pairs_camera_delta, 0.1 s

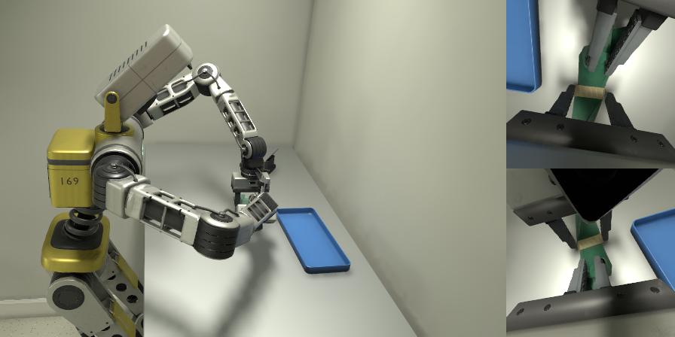R -10 154 1527, -18 26 95, 98 2 18, 15. L -16 129 1578, -9 91 41, -98 -1 -20, 56. Base. Camera 795, 9 -91 -41

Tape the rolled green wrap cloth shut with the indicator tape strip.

R: position x=+0 y=+1 z=+1 rotation rx=-0.2 ry=-0.1 rz=+0.1 | L: position x=-1 y=+11 z=+5 grip=-9 | base forward=+0 left=+0 turn_left=+0.0
